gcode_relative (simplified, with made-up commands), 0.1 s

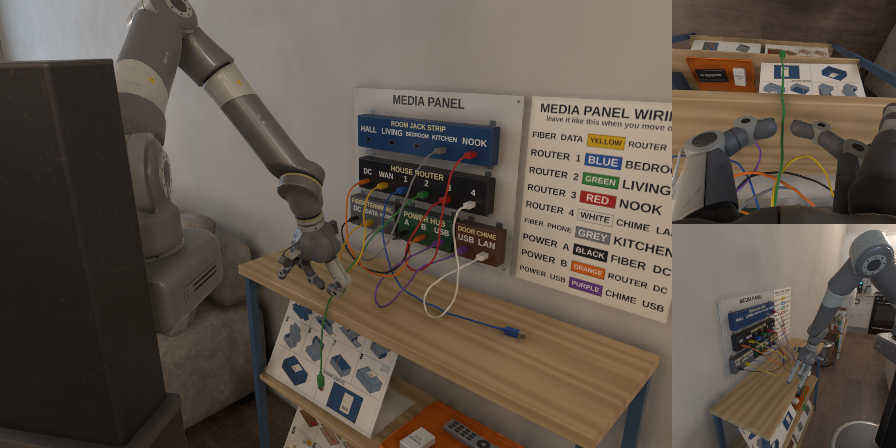R 486 -177 49, 23 -10 -97, 54 84 4, 16, tips 0 -21 158, 30 124 157, 0 18 160, -30 125 157. Base. Camera -561 -465 582, 92 23 -33, 23 -97 -3

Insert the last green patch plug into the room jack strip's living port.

G91 G1 X2.7 Y-1.2 Z-15.4 A0.0 B0.0 C0.0 S15.9
